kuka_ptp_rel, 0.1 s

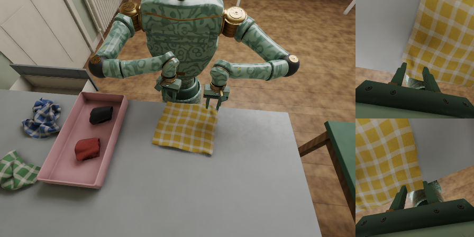R joints 93 19 -90 124 112 -118 155, 386 -34 71, 16 -2 -99, -20 -98 -1, 42. L joints 86 52 -81 134 107 -112 116, 411 190 70, 16 -1 -99, -3 -100 0, 42. Torso joints 231. Base. Camera 910 76 764, -51 -6 -86, -11 99 -1

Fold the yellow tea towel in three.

R: PTP_REL {A1 -1.00, A2 0.51, A3 1.95, A4 -4.18, A5 0.93, A6 -0.16, A7 -5.83}
R: GRIP(45.1)
L: PTP_REL {A1 0.22, A2 -1.76, A3 0.60, A4 -4.98, A5 1.46, A6 -0.05, A7 -3.36}
L: GRIP(45.0)
